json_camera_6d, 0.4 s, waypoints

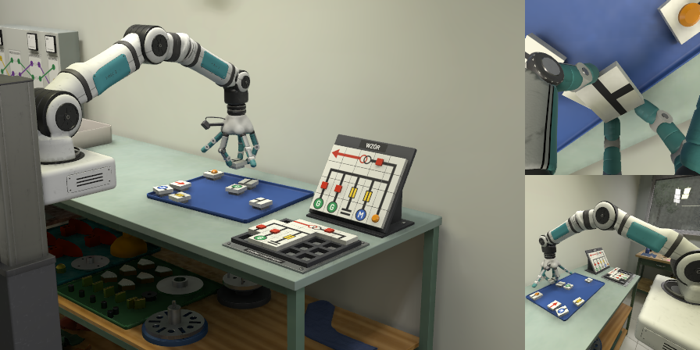R -79 -47 2484, 1 96 27, 72 -20 66, 49, tips 0 -34 146, 119 -38 123, 18 26 145, -19 26 146, -113 -37 129. Base. Camera 1574, -1 -96 -27
{"arm": {"position": [-0.079, -0.047, 2.484], "rotation": [-0.691, -0.189, 0.698, 0.723, -0.196, 0.662], "gripper": 0.049, "thumb": [0.000, -0.034, 0.146], "index": [0.119, -0.038, 0.123], "middle": [0.018, 0.026, 0.145], "ring": [-0.019, 0.026, 0.146], "little": [-0.113, -0.037, 0.129]}, "base": [0.000, 0.000, 0.000]}

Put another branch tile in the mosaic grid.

{"arm": {"position": [-0.028, -0.031, 2.349], "rotation": [-0.907, -0.119, 0.405, 0.422, -0.255, 0.870], "gripper": 0.035, "thumb": [0.000, -0.026, 0.143], "index": [0.118, -0.039, 0.123], "middle": [0.016, 0.021, 0.144], "ring": [-0.016, 0.020, 0.144], "little": [-0.117, -0.038, 0.124]}, "base": [0.000, 0.000, 0.000]}
